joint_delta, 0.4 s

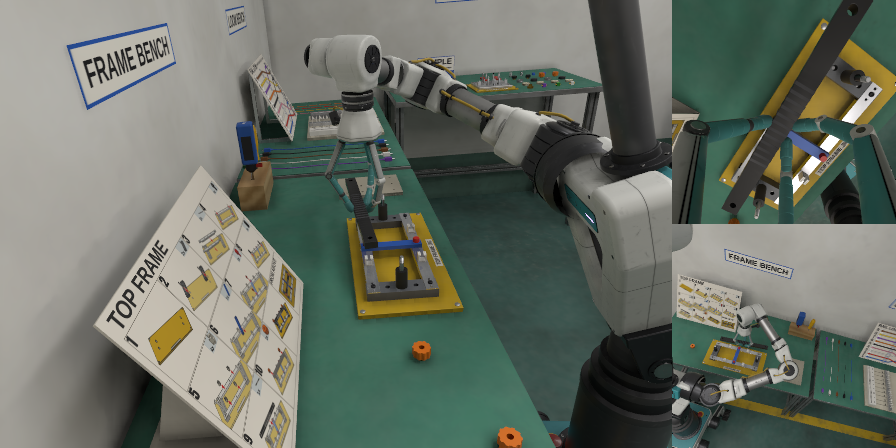R joints 129 56 -84 111 -71 107 48, 494 -205 105, 0 0 -100, -98 -18 0, 23, tips 0 -22 199, 12 10 197, -12 10 198. Torso joints 128. Base. Camera 447 649 510, 11 -88 -46, -99 -8 -7

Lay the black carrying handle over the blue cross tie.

R523506499584544483611485t500511497i495493498m506492497 B500500500
